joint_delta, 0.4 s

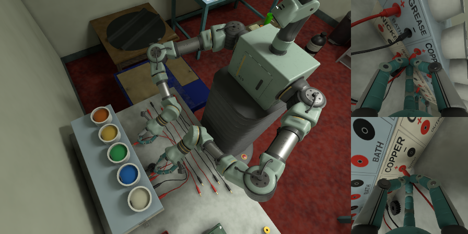R joints 80 26 -115 103 37 -82 -48, 626 -108 846, 81 1 -59, -59 0 -81, 2, tips 0 -8 145, 9 3 146, -8 4 146. L joints 88 25 -109 109 54 -93 -48, 625 94 935, 80 3 -60, 60 3 80, 4, tips 0 10 147, 8 -5 147, -8 -5 147. Torso joints 366. Base. Camera 678 296 1788, -26 -40 -88, -86 51 2

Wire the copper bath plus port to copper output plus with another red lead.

R500500500500499500500498t500501500i494499498m504498498 L497503498513492490507496t500499500i490502495m510502495 B500500500
